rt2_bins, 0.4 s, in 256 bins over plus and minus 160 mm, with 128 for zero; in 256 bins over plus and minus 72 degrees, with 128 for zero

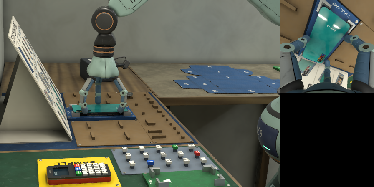R 556 -44 33, 1 0 -100, -13 99 0, 100, tips 0 -58 147, 50 29 146, -50 29 147. Base. Camera 622 1274 435, -13 -96 -26, -99 12 6

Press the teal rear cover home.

0 129 121 139 125 128 128 74 128 128 128 128 128 128 128 128 128 128 128 128
